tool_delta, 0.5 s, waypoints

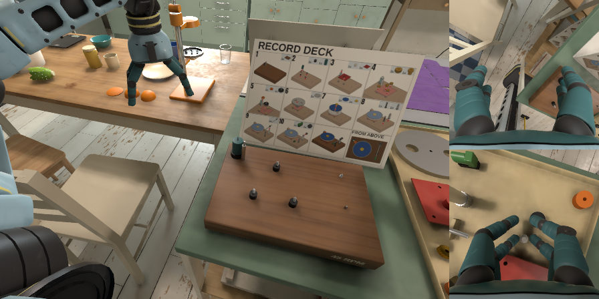R 539 463 162, 4 87 -50, -100 0 -8, 15, tips 19 -15 131, 19 16 131, -19 16 131, -19 -16 131. L -151 278 459, -1 100 0, 95 1 32, 112, tips 19 66 131, 19 -66 131, -19 -66 131, -19 66 131. Base. Camera 492, 0 72 70, 100 0 0

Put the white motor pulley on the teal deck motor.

R500500501500500500486t500506498i500492498m500492498r500508498 L500500500i500500500 B500500500
